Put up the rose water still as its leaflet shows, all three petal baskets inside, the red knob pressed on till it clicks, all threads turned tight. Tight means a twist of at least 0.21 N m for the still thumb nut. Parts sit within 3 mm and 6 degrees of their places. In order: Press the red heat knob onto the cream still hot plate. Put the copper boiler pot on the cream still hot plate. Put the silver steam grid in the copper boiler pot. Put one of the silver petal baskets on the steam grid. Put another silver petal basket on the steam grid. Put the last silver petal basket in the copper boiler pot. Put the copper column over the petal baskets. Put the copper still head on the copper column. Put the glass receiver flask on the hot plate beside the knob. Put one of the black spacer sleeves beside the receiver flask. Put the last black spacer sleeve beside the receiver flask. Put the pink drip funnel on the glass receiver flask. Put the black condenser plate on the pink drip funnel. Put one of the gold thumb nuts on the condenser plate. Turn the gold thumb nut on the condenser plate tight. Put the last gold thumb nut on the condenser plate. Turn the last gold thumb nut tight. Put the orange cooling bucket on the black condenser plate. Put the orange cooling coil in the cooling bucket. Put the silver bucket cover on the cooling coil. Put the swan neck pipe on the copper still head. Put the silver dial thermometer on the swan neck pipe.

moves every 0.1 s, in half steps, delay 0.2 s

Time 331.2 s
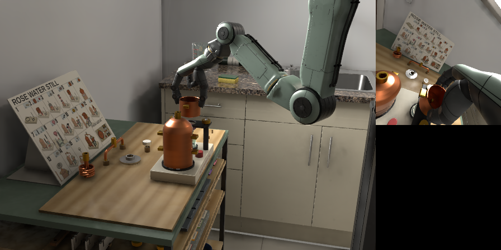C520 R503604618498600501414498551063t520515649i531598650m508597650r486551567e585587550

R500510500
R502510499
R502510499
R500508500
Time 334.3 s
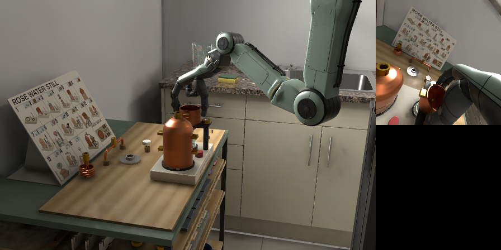C520 R503612618498600501414498551080t520506649i530606650m508606650r487548575e587587547

Rr500500501
R500494500
R500482500
R497468497t500502500i500498500m500496500
R491456495t500506500i500494500m500493500
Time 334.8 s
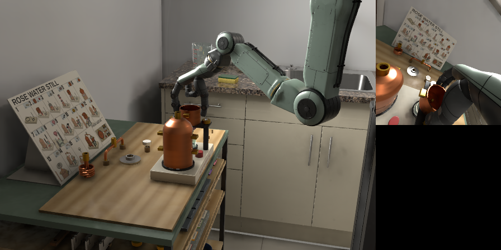C520 R503611618498600501414498551079t520507649i530605650m508605650r487548580e587587548

R473460487t500509500i500491500m500490500
R445474477t500511500i500489500m500489500
R423492464500500500500t500510500i500489500m500489500
R412504458t500510500i500489500m500489500
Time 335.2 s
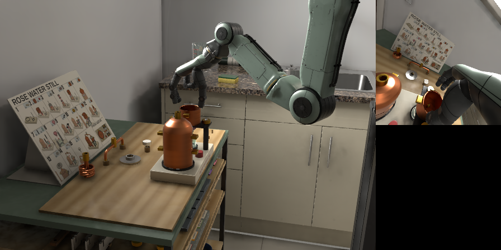C520 R501604617498600502414497551072t520510649i530601650m508600650r487548580e584587551

R409512457t500509500i500494500m500495500
R411518456t499509500i500494500m500495500
R411522456t500501499
R409524457500498504500t500509498i500492499m500492499r500500498
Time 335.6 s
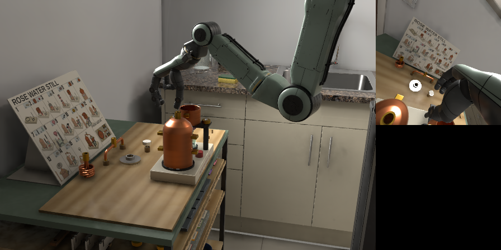C520 R482604608498600502414498551044t520523649i530587650m508586650r487548580e576586554

R410526459t500501500i500498500m500498500r500500501
R412530458t500506499i500497499m500498499r500500499
R412530458t500499501i500502500m500502500r500500501
R414532457502500504500
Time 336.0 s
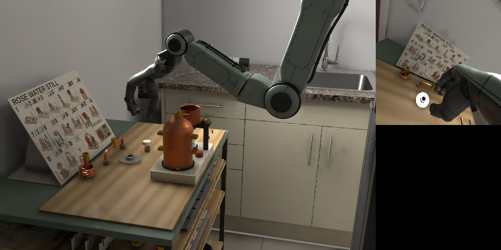C520 R462609599498600502414497550030t520531648i530580650m508580649r487548579e566584555

R414534459
R415536461t500499500
R420534463
R431534468
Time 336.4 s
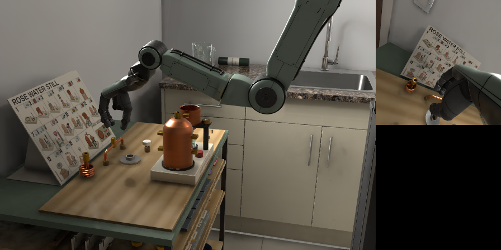C520 R445615590497600502414496550032t520530649i530582650m508582649r487548580e553580555

R444532473
R455528479500498504500
R469522487
R482518492501500502500
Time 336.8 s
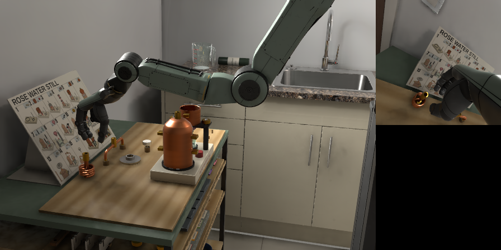C520 R428623582497600502414496550033t520530649i530582650m508582649r487548580e542575554

R490514497
R498514501
R501510502
R503506501
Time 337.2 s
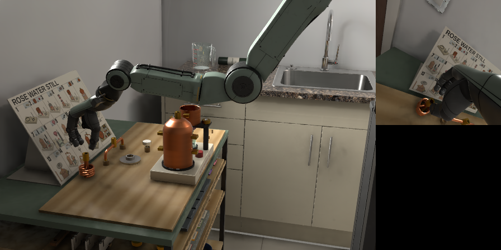C520 R422627579496600503413495550033t520530649i530582650m508582649r487548580e538573553

hold
hold
hold
R500508500
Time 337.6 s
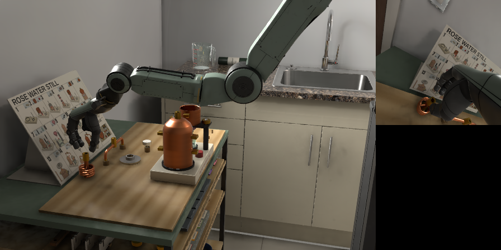C520 R422629580495600503413495550033t520530649i530582650m508582649r487548580e538573553

R501518502
R501524502
R500528500
R502528499
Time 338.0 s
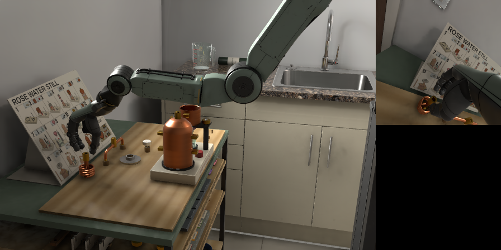C520 R422632580495600503413495550033t520530649i530582650m508582649r487548580e538573554

R502524499
R500516500
R500510500
R500504500
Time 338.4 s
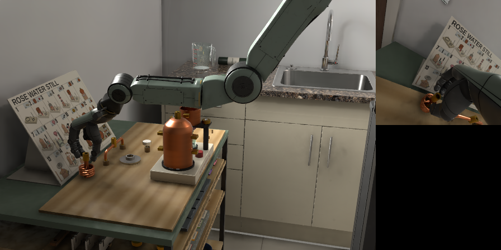C520 R422637580495600503413495550033t520530649i530582650m508582649r487548580e538573554

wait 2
Rt500503500i500498500m500497500
Rt500505500i500496500m500496500
hold
Rt500504500i500496500m500496500
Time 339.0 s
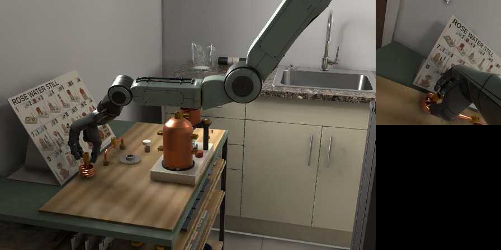C520 R422638580495600503413495550033t520530649i530582650m508582649r487548580e538573554

Rt500504500i500496500m500496500
Ri500496500m500496500
Rt500504500i500496500m500496500
Rt500504500i500496500m500496500
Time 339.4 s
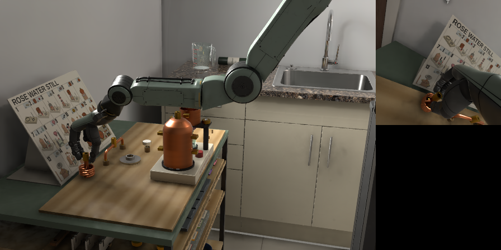C520 R422638580495600503413495550022t520536649i530577650m508577649r487548580e538573554

Rt500504500i500496500m500496500
Rt500504500i500498500m500496500
Rt500499500i500501500m500496500
Rt500502499i500498499m500500499
